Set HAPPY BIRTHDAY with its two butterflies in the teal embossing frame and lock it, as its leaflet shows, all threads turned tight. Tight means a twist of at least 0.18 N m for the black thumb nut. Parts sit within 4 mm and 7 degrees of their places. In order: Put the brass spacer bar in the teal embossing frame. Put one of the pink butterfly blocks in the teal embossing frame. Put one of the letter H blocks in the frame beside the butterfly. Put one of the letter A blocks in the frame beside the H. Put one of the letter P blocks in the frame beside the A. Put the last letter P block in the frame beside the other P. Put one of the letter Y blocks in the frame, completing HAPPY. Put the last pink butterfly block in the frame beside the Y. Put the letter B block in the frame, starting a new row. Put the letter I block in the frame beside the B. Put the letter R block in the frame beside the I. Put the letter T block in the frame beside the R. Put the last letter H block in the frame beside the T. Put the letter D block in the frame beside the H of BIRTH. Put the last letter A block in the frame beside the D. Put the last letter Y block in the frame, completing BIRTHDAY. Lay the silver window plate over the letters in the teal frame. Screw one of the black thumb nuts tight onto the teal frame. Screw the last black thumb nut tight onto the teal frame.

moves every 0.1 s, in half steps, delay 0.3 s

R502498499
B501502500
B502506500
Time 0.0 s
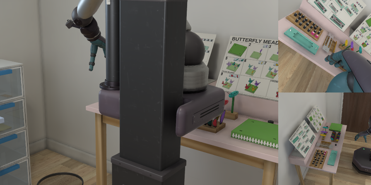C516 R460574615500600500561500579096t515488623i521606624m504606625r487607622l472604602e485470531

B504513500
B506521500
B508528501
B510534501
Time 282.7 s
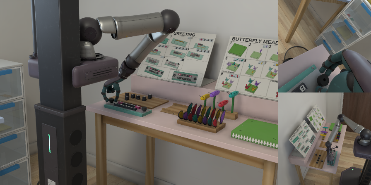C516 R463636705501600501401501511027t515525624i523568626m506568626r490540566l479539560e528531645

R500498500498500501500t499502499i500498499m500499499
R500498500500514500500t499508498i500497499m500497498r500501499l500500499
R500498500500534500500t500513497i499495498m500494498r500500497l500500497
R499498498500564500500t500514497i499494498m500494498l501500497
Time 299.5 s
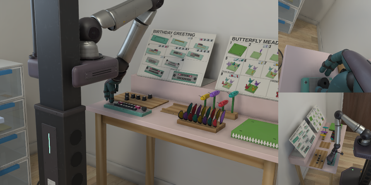C516 R461636705499600500450499586030t515524624i524569625m506569625r490540566l479539560e515508660

R506494501500398503500e510588503
R502496499498430501500i500497500m500496500
R500498500498462501500i500497500m500496500
Ri500497500m500496500
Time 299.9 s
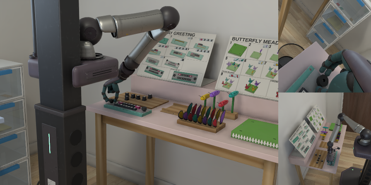C516 R463637705501600501408501538029t515524624i524569625m506569625r490540566l479539560e529529644

R499498498500500500500i500497500m500495500
R500498497500516500500i500499500m500495500
R500498497500536500500t501504499m500499499
R500500497500566500500t501508498i499498499m500498498r500500498l500500498
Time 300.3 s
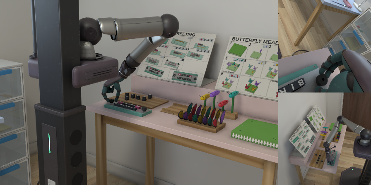C516 R463636705500600501400500499024t515524624i524564625m506563625r490540566l479539560e528535646

R502500499500596500500t501512498i499496499m499496498r500500497l501500497
R498500497500616503500t501511498i499496499m499495498r500500497
R496498498500624503500i499495499m500494498r500500497l501501497
R494498499501628504500t502510498m500493498r500500497e406368621
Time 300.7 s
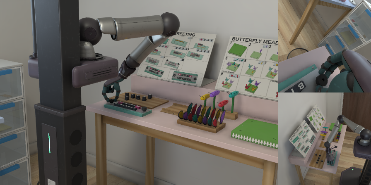C516 R463636705500600501401500516020t515527623i524563625m507562625r490540566l479539559e529532644

R496498501501632502500t503511498m500494498r500500497l500500498e384396642
R500498500500640500500r500500497l500500498
R502498499500644497500t505514497i500499500l500500498
R502498496500646497500m500496499r500501497l500501498e417516605
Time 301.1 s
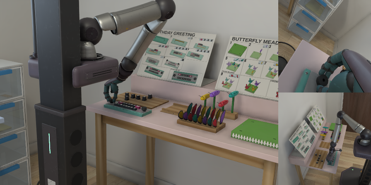C516 R463637705499600500433500574018t513527624i523561624m506560625r490540561l479540555e522513652

R502500496499644496500
R499500496498644497500e445552577
R499500496499644498500i500498499m500495497r500501499l500501499
R498500497499646498500
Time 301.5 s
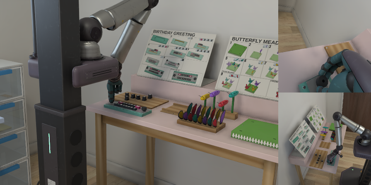C516 R463636706498600501508499600019t513526624i523560625m506560625r490540558l479540553e505507672

R498500497497646500500
R496500498498646501500r499501499e488564527
R496500498498646501500
R496500498498644501500
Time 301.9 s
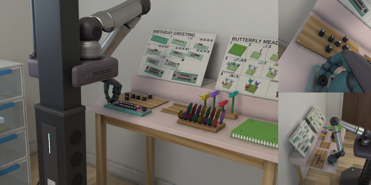C516 R464636706499600501578500562018t514527624i523561625m506560625r490541557l478541552e498516683

R496500498498644501500e516560498
R497500500498646501500
R497500500500646503500
R498500501500646503500e546554468
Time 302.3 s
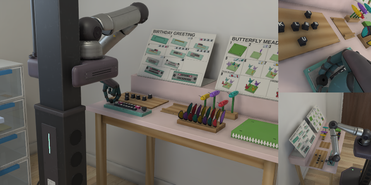C516 R464637705500600501599500484018t514528624i523562625m506561625r490542556l478542551e497525686

R498500501501646502500t504511497i499495499r500501500
R500500500500646503500
R500500500500646503500
R500500500500646503500
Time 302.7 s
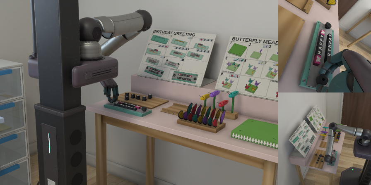C516 R463637705500600501563501422018t515529624i524562625m506562625r490542556l478542551e502534683

R500500500501646502500
R500500500501646502500t501510497i499494498
R502500499501646502500
R502500499501646502500
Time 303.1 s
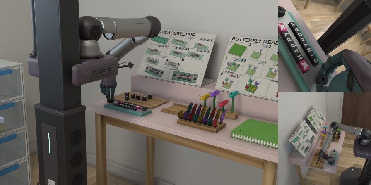C516 R463637705500600501475501403018t516529624i524563625m506561625r490543556l478542551e513539674

R502500499502646503500
R502500499502646503500
R500500497502642503500
R499500498501634502500
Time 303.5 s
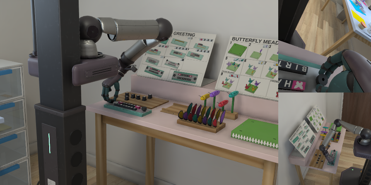C516 R463637705501600501412501453018t515529624i523562625m506561625r490543556l478542551e524540656

R499500498502618503500
R499500498502596503500t502510497i500496499m500495498
R500498497502566503500t501505499i500498500m500498499
R500498497501538502500t501500500i500501500m500501500
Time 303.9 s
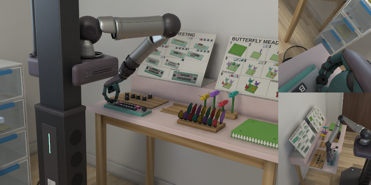C516 R463637705501600500403501522018t515529624i523562625m506561625r490543556l478542551e530532642

Rt502498500i500504500m500502500
Rt502497500i500505500m500503500
hold
Rt501500500
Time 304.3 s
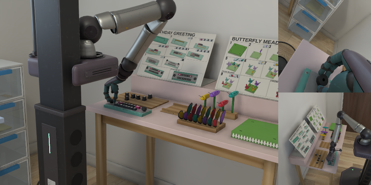C516 R463637705500600500428500569020t512527624i524562625m507563625r490543556l478542551e524516650

Rt501500500i500501500m500503500r500498504l500499503
Ri500502500r500499504
R499500498500496500500r500497504l501497504
R497500500500478500500t500499501r500499505l501498503
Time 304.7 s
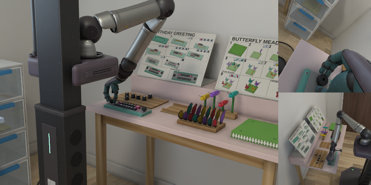C516 R463637705500600501429500571026t515525624i524567625m507566625r490543556l478542551e523515651

R499500498500454500500l501499503
R502498499502426499500r500501503e548622421
R504498499502404499500r500500502l500500502
R503498500502388499500i500500501r500500502
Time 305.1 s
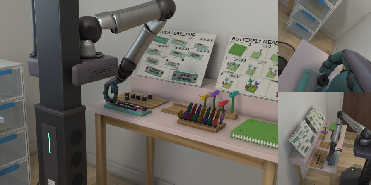C516 R463637705500600500427500569028t515525624i524568625m507568625r490540562l479539556e524516650

R500498500500380500500l500500502
R499498498500378500500
R499498498497378500500
R499498498499378498500
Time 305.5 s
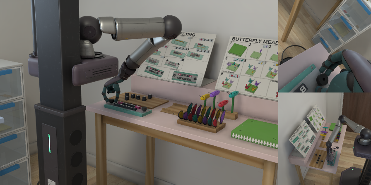C516 R464637705501600501402501518029t515524625i524569625m507568625r490540565l478539559e531536640

R497498500499378498500
R497498500499378498500
R498498501499382498500t500506500i500493500m500495500
R498500501499398498500
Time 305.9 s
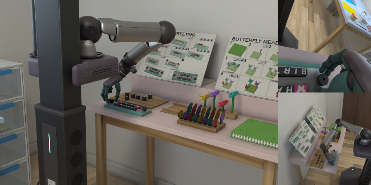C516 R464637705500600502413501450029t515524625i524569626m507568625r490540566l478539560e526543653

R498500501499422498500t500506500i500493500m500495500
R499500498500454497500t500503500i500498499m500495500
R502498499500480497500t500509498i499492498m499497499l501500499
R502498499500498497500t502523492i497485495m499491496r500500497l501501498
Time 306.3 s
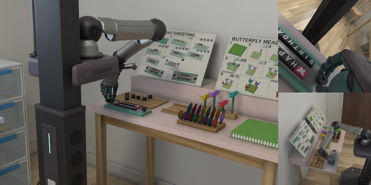C516 R463637705499600501461501408020t515529625i524564626m507564625r490540566l478539560e517542668

Rt504536483i496479492m499485492l501500497
R500498497500504500500t503528488i497483494m500488494r500500497l501500497
R500498497500506500500t502525490m500489495r500500497
R500498497500512500500r500500497l500500498
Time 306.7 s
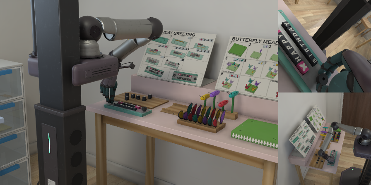C516 R463637705500600501473501404016t515531624i524563626m506562625r490540564l479539558e513541673

R500498497500522500500i497484494r500500497l500500498
R500498497501536502500
R500498497501546502500t504526490r500501497l500501498
R499498498501554502500
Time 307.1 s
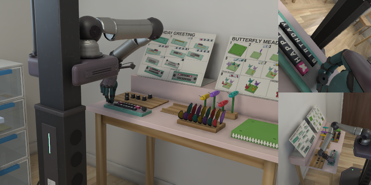C516 R463637705500600501469501405016t515531624i525562626m506562625r490540561l479539555e513541672

R499498498500556500500t507529488i496483494m499486494r500501498l500501498e529514458
R498498497500556500500t508532485i496481492m499484492r500501498
R498498497500556500500t509536482i495479491m499483491l500501499
R498498497501558502500r499501499l500501499
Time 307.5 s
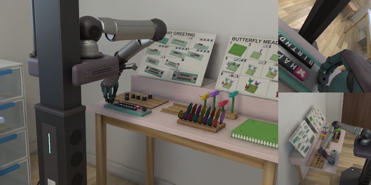C516 R464637705500600501446501416015t512532624i525562626m506563625r490541558l479540553e517541668

R496498498501558502500t511536483i495481492r499501499l500501499
R497498500501558502500t513536483m499483492
R497498500501558502500
R497498500501558502500t515536482r500501500
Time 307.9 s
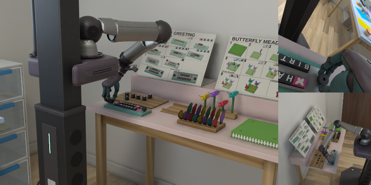C516 R464637705500600500422500438015t509532624i524561625m507562624r490542556l478541551e522543660

R497496500500558500500
R497496500500558500500
R497498500500558500500t517537482
R497498500503558500500
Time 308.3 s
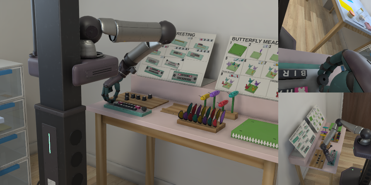C516 R464637705500600501406500467014t508532623i525560625m508562625r490543556l478542551e526543652

R497498500503556500500t519537481i495482492m497482491
R497496500503548500500
R498496501500538500500t516527489i496488495m499487494
R496496498500524500500t505507498i499495498m502498499
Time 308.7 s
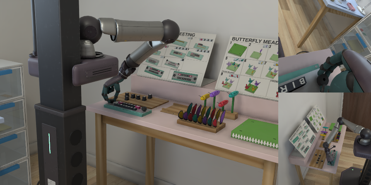C516 R463637705500600500400500498013t506532623i525558625m508563625r490543556l478542551e529541645

R496496498500514500500t500498500i500501500m504504501
Rt500496500i500503500m501506501
Rt502494500i500505500m502508501
Rt507493501i500508500m500509501r500500503l500499501
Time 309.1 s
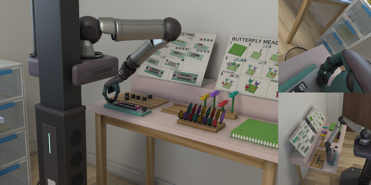C516 R463637705500600500402500517012t506532623i525560625m505560624r490543556l478542551e530538641

R502500499t510494501i499506500m500503500r500498506l501498505
R502500499t508498501m499500500r500499504l501499504
Rt504501501i499501500r500498505l501498504
Rr500499504l501498503
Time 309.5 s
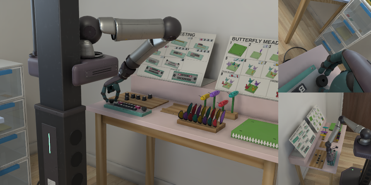C516 R463637705500600500402500520029t509524623i526567625m507570625r490543558l478541552e530537640

R499500498500496500500r500498503
R499500498500482500500t500501500i499500500r500500502l500500502
R499500498500464500500r500500502
R500498497502440499500
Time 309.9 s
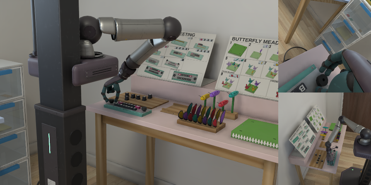C516 R463637705500600501402500520030t515524624i524569625m507569625r490541564l479538557e530537640

R500498497502420499500l500501501
R500498497500406500500
R502500499499406498500t500505500i500497500m500495500
R500500500499418498500
